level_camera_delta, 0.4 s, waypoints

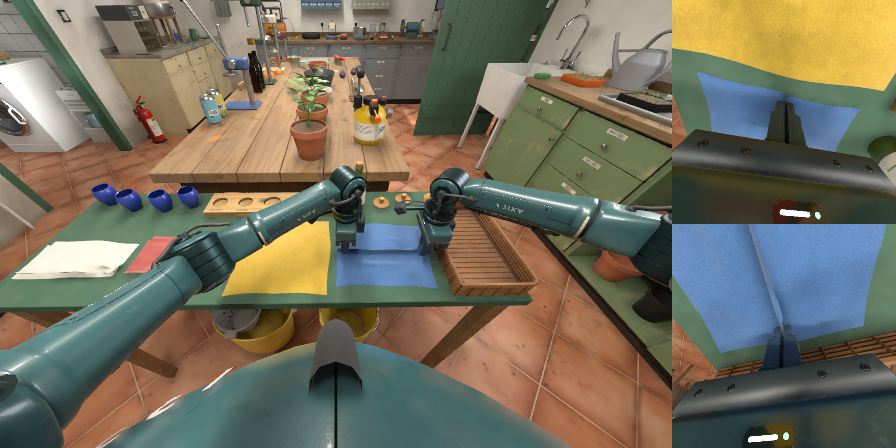R 234 479 380, 0 100 0, 2 0 100, 2. L 24 480 388, 1 100 0, 3 0 100, 2. Base. Head 0 45. Camera 1296, 0 71 71, 100 0 0

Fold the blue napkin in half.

R500470502500500500503 L500470501500500500498 B500500500 E501499
